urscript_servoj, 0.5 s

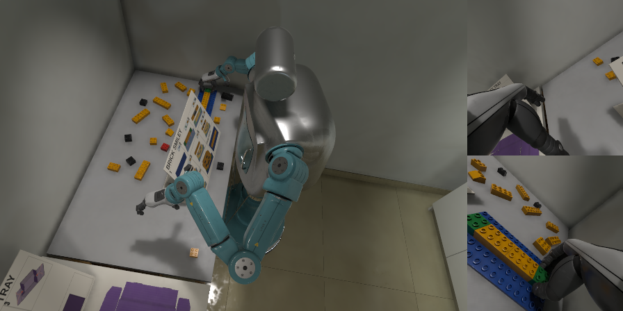R joints -42 28 41 108 55 -42 -10, 228 -548 27, 2 0 -100, 95 -30 2, 26, tips 15 25 124, 22 65 126, 4 66 125. L joints 50 52 -42 130 41 -93 55, 463 233 242, -1 0 -100, -100 0 1, 96, tips 15 12 123, 21 -106 124, 4 -106 125. Torso joints 313. Base. Camera 368 666 1232, -16 -53 -83, -99 12 11
servoj([-0.7386, 0.4943, 0.7135, 1.8779, 0.9519, -0.7352, -0.1785]) # right
rq_move(186) # right
set_thumb([0.015, 0.025, 0.124]) # right
set_index([0.022, 0.065, 0.126]) # right
set_middle([0.004, 0.066, 0.125]) # right
servoj([0.8721, 0.9114, -0.7357, 2.2655, 0.7176, -1.6181, 0.9669]) # left
rq_move(0) # left
set_thumb([0.015, 0.012, 0.123]) # left
set_index([0.021, -0.106, 0.124]) # left
set_middle([0.004, -0.106, 0.125]) # left
set_torso([0.313])
set_base([0.000, 0.000, 0.0000])

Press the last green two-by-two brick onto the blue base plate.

servoj([-0.7474, 0.4744, 0.7680, 1.9646, 0.8952, -0.8079, -0.0749]) # right
rq_move(162) # right
set_thumb([0.014, 0.019, 0.125]) # right
set_index([0.022, 0.072, 0.126]) # right
set_middle([0.004, 0.072, 0.125]) # right
servoj([0.8732, 0.9111, -0.7354, 2.2657, 0.7182, -1.6190, 0.9669]) # left
set_base([0.000, 0.000, 0.0001])
